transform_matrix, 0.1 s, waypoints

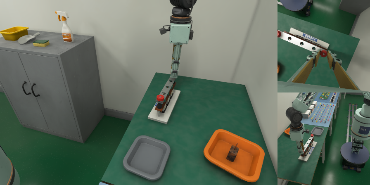R 701 -598 134, 0 0 -100, 99 16 0, 35. Base. Camera -114 -667 543, 79 25 -56, 30 -95 0
matrix: -0.162 0.987 0.000 0.701 0.987 0.162 -0.002 -0.598 -0.002 0.000 -1.000 0.134; gripper: 0.035
base: 0.000 0.000 0.000

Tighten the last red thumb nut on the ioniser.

matrix: -0.160 0.987 0.000 0.700 0.987 0.160 -0.002 -0.598 -0.002 0.000 -1.000 0.134; gripper: 0.000
